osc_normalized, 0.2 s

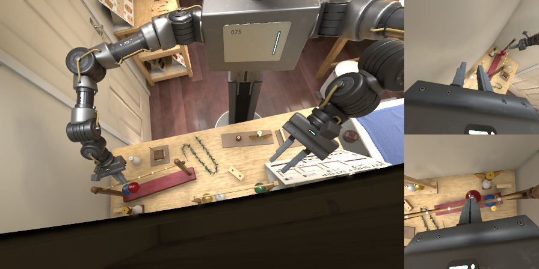R 618 -532 306, 46 20 -87, 39 -92 0, 1. L 575 58 609, 58 -58 -58, -70 -71 0, 26. Base. Camera 700 -60 1104, -36 -16 -92, -9 99 -14

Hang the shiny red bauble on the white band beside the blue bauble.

[-0.069, -0.025, -0.059, 0.000, 0.000, 0.000, 1.00, 0.000, 0.000, 0.000, 0.000, 0.000, 0.000, 0.54, 0.000, 0.000, 0.000]
